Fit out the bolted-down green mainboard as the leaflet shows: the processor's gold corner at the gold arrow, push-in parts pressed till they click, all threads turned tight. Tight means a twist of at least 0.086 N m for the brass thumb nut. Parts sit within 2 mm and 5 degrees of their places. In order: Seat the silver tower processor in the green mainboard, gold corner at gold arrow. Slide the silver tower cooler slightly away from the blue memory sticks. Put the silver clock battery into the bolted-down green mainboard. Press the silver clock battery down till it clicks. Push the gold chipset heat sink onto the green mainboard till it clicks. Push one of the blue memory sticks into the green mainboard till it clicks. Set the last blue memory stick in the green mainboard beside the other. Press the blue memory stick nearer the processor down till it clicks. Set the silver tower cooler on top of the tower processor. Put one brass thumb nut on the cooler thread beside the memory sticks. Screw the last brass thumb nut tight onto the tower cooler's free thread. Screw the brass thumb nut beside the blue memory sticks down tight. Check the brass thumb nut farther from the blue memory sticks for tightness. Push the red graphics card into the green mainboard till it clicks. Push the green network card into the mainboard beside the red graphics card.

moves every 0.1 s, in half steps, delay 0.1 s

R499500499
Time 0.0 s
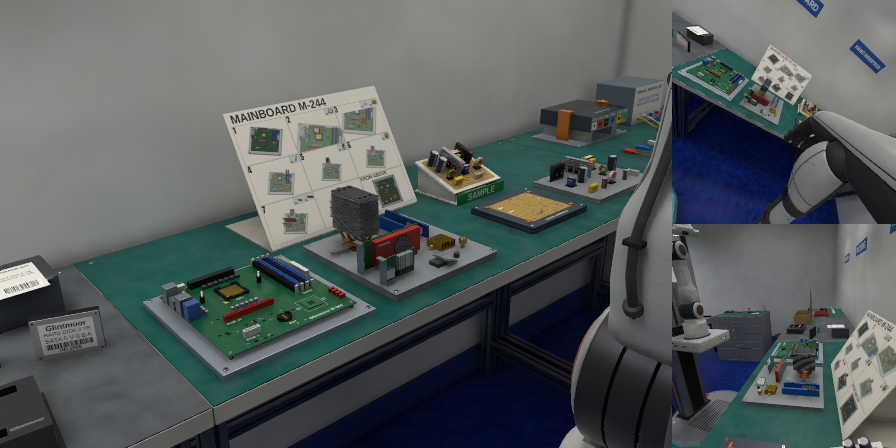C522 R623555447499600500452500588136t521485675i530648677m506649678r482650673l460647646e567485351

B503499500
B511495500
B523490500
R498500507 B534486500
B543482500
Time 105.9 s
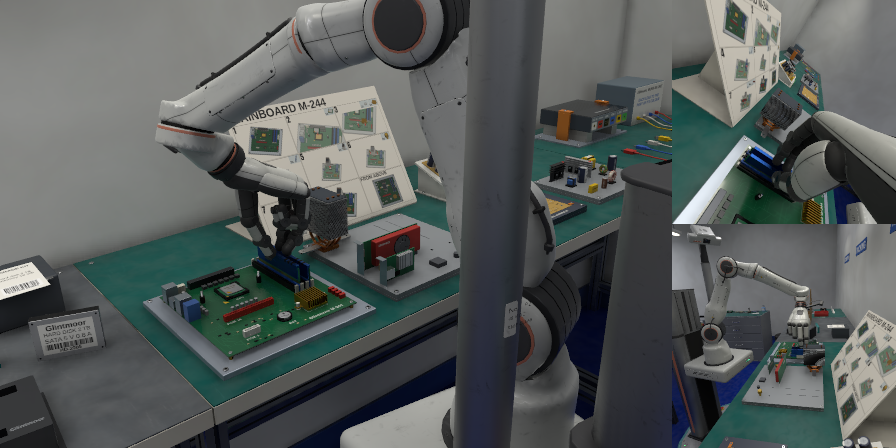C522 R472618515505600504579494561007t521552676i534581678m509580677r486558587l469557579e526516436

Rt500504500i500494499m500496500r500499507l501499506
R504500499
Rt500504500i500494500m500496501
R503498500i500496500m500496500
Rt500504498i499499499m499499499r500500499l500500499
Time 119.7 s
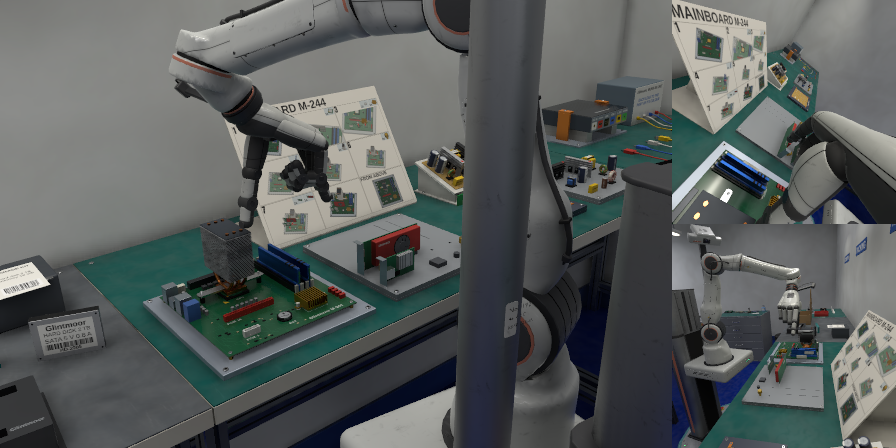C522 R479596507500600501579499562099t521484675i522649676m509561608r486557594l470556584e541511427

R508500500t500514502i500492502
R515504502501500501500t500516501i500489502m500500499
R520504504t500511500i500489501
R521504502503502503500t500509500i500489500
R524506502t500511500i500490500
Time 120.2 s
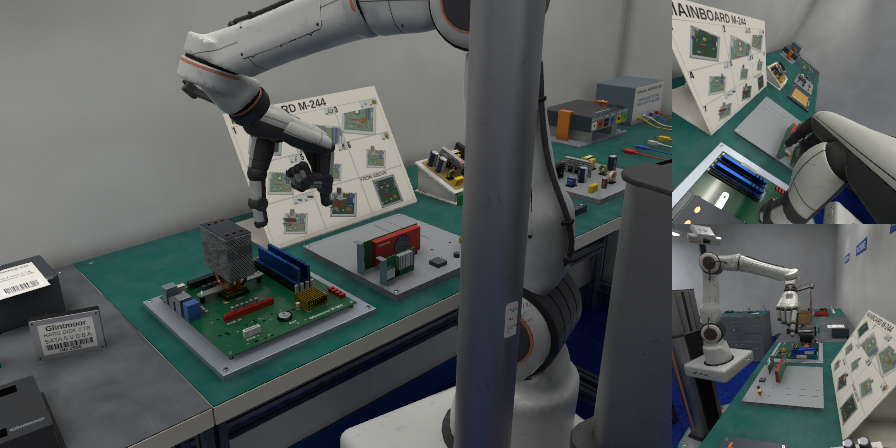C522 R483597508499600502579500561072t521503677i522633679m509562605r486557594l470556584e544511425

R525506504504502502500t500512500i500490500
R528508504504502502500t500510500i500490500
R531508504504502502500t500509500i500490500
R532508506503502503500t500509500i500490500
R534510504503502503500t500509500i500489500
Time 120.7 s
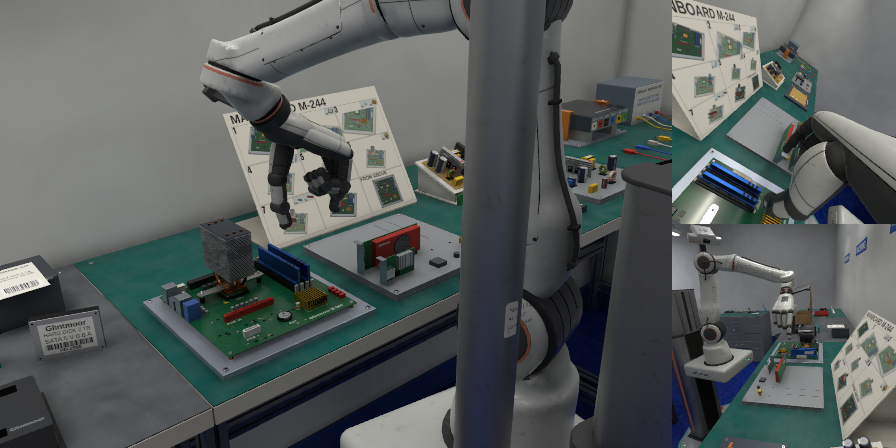C522 R490600510497600505580500560048t521520677i522616679m509562605r486557594l470556584e549510422

R535510506504502502500t500509500i500489500
R535510506504502502500t500509500i500488500
R534510504504502502500t500509500i500487500
R534510504506502503500t500510500i500486500
R532510506t500511500i500488500
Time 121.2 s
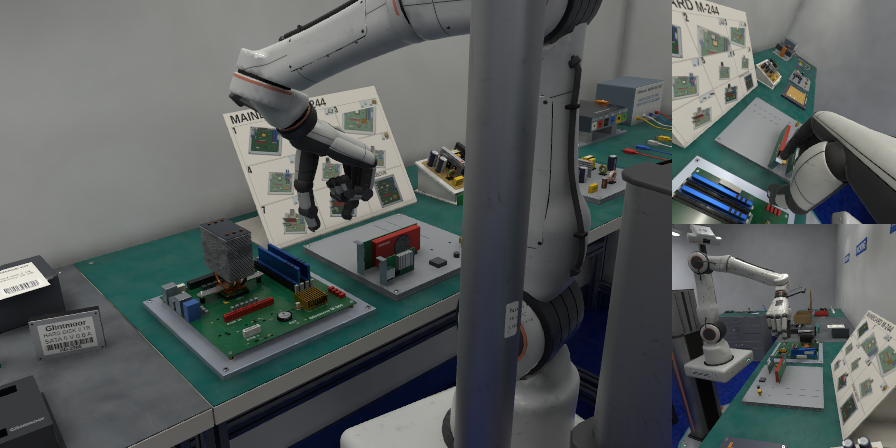C522 R499603512494599509581500559023t521534677i522596679m509561605r486557594l470556584e554510418

R535510506503502503500t500510499i500493499
R535510506504502502500t500503499i500495499r500500499
R535510506506502503500t500505498i500492498m500500497r500501497l500500498
R535512506506502503500t500502500i499500500m500501500r499500500l500500501
R534510504504502502500i500498500r500500501l501500500
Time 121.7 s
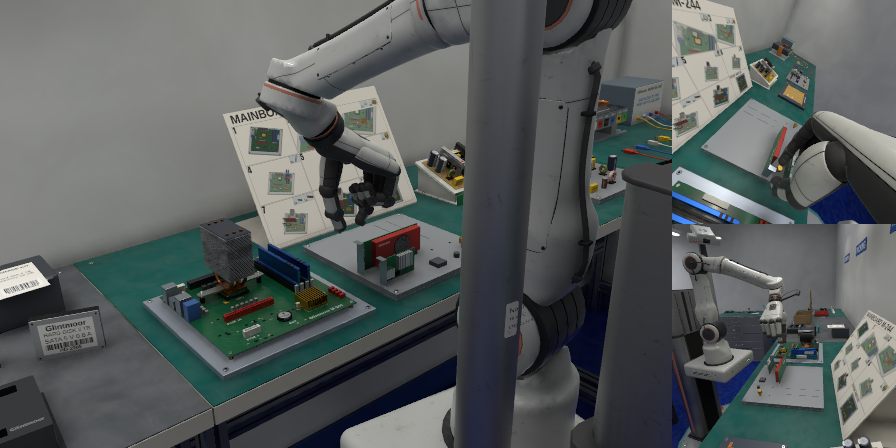C522 R507606514491599512582500558008t522544675i522585677m509562604r486557592l470556583e558510415

R534510504504502502500t501505499i501495498m500500497r500500498l500501498
R532510506503502503500t500499500i500501500m500500501r500500501l500500501
R531514504503504503500i499504501r500500501l500500501
R527516505504502502500
R522516504504502502500t500499501
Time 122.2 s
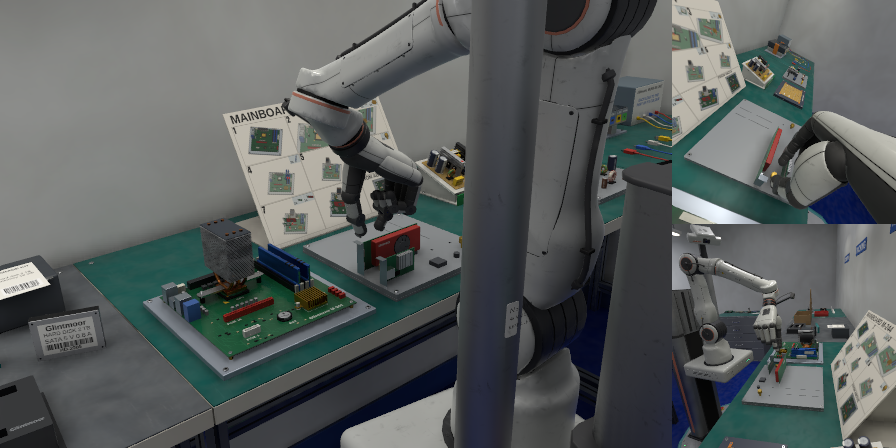C522 R516610516489598516583501556009t522544676i522588678m509562606r486557594l470556585e562511410

R518518502
R515520502
R513520502
R508520500503500500500
R506518500
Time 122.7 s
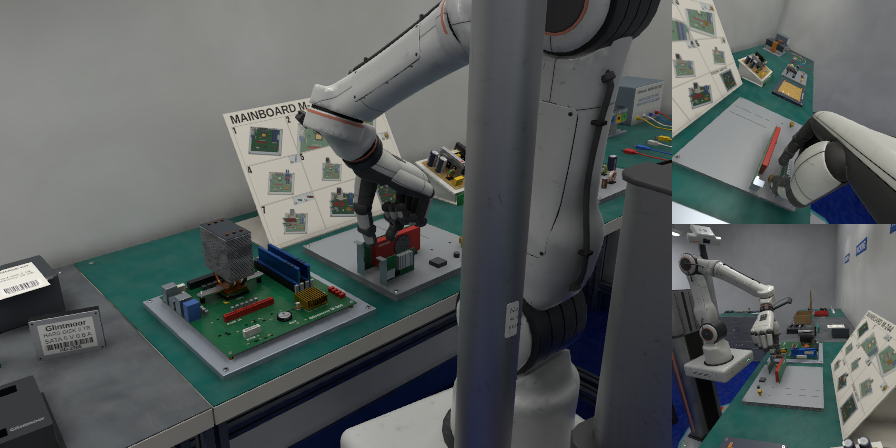C522 R519615516488598517583500556010t522544677i522588678m509562606r486557594l470556585e561511409

R506518500
R504516502
R503514500
R501512499
R500512500
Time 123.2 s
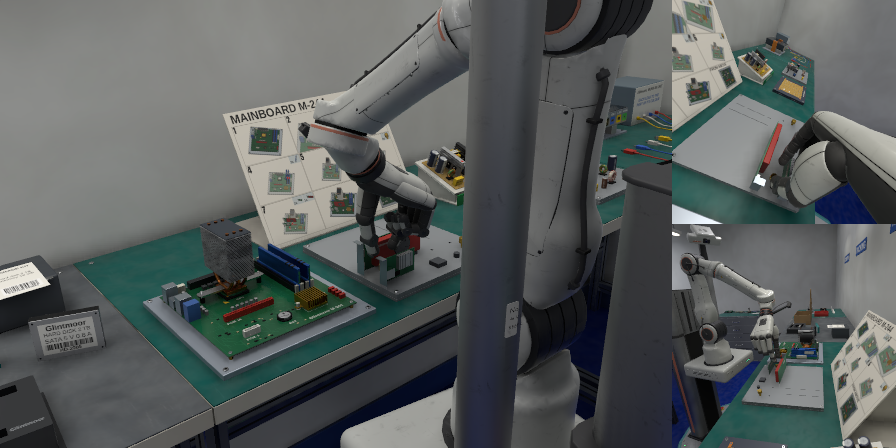C522 R520619516488598518583500556010t522544677i522588678m509562606r486557594l470556585e560511410

R500510500
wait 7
R500500500
hold
R500500500
hold
hold
R500514500
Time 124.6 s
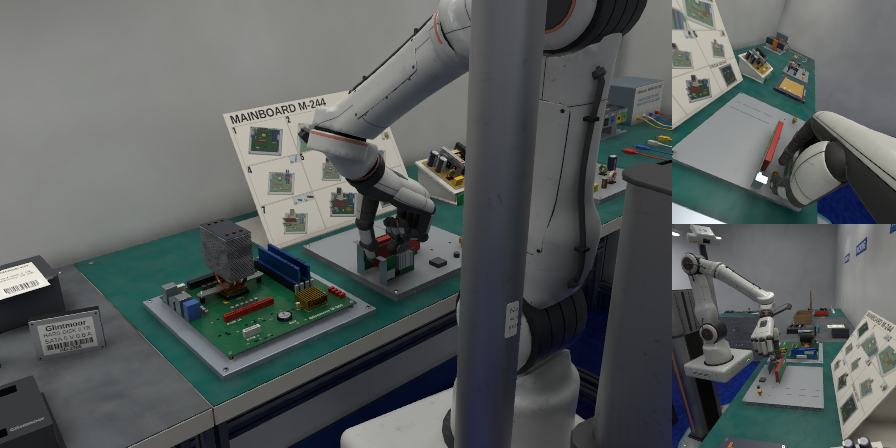C522 R520621516488598518583500556010t522544677i522588678m509562606r486557594l470556585e560510412

R500528500499502501500
R500530500
R501524499
R501518499m499500500
R501510501
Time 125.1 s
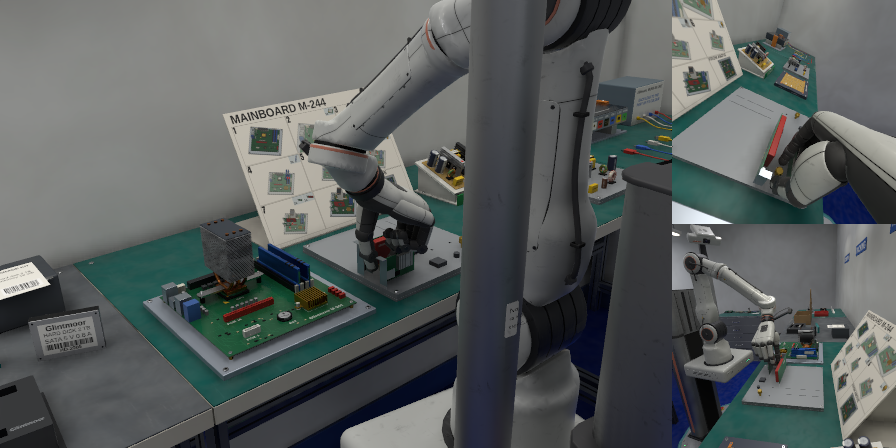C522 R520628516488598517584501555010t522544677i522588678m509562606r486557594l470556585e557510415

R501504501i501501500
hold
hold
Rt500505500i500496500
hold
Rt499505500i500496500
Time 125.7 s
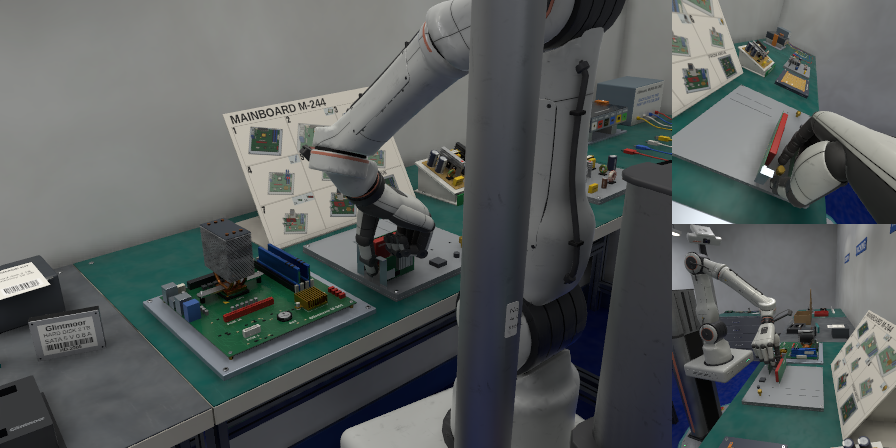C522 R520629517488598517584501555007t522546677i523586678m508562606r486557594l470556585e556510416

Rt500505500i501496500
Rt500505500i501496500
R501500499t500502499i500498499
Rt500505498i499494498m501500497r500500498l500500498
Rt501510496i500490496m501499495r500500496l501500496
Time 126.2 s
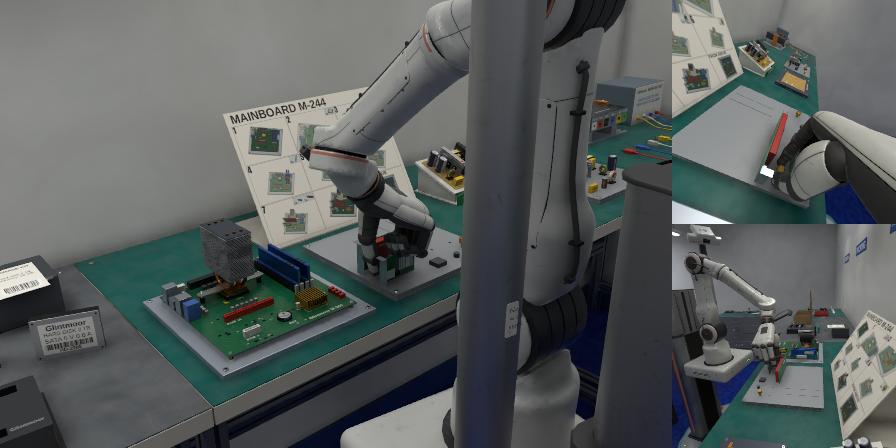C522 R520629516488598517584501555002t521550677i523583678m508562606r486557594l470556584e556510415

Rt501511497i501490497m501500495r500500496l501501496
Rt501511497i502490497m500500495r500500496l501501496
Rm500500496r500500496l501501496
Rm500500496r500501496
Rm500500496r500501496l500501497
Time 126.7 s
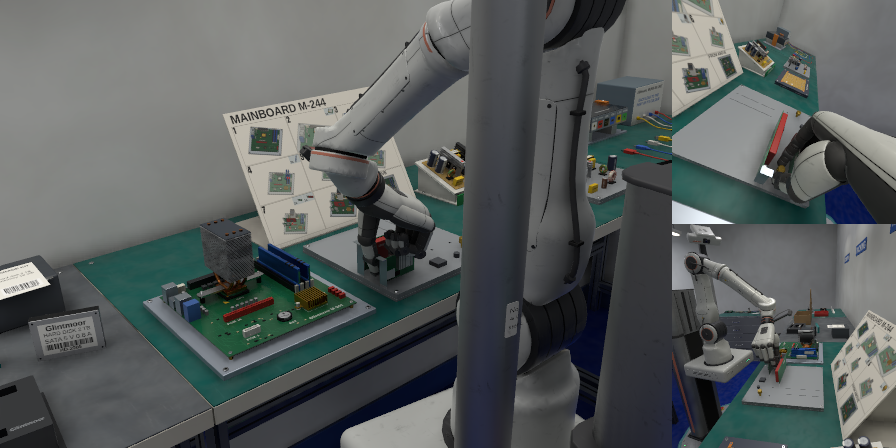C522 R520629516488598517584501555000t521551676i523583678m509562598r486557588l470557579e556510416

R500484500m500500496r500501496l500501497
R500458500500498500500m500500496r499501496l500501497
R496432498501494499500m500500496r499501497l500501497
R489414500500488497500m500500496r499501497
R475414499499474496500
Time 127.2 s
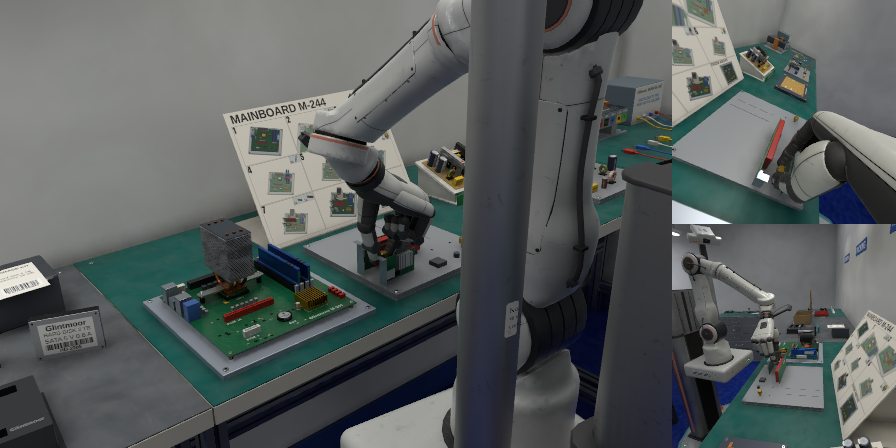C522 R519620516488598517582500557000t521551676i523583678m509563592r486558582l469559574e560510411

R456426497496456493500m500501498r500502499
R445450496496444493500
R442476499496440493500
R441496497496440496500
R441504497496438498500
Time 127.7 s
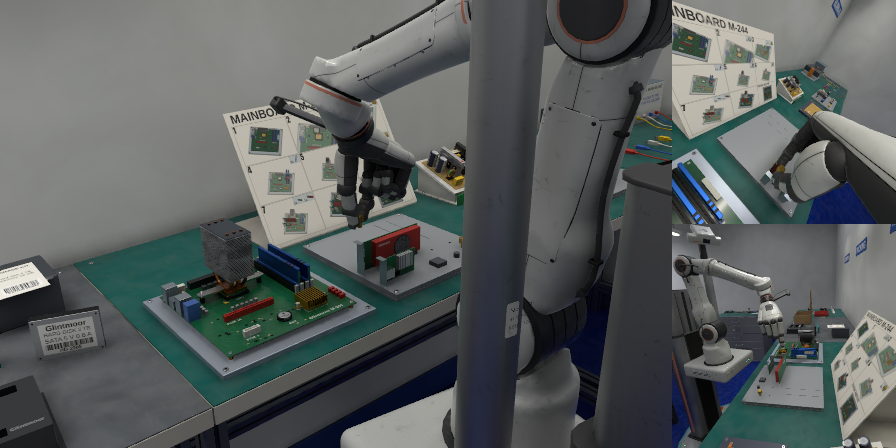C522 R506604515489599509548498588001t521551676i523583678m509564589r486560580l469559573e567512404

R442506496496438498500
R442506496497438500500
R442506496497440503500
R446506498496444504500
R449506498497446506500
